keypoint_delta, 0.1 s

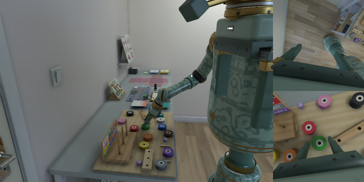R 41 555 1061, -52 85 9, 15 -1 99, 63. L 152 110 274, 0 100 0, 1 0 100, 110. Base. Camera 611, -1 31 95, 100 3 0

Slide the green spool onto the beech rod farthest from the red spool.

R499519500501501505499500496 L500500500
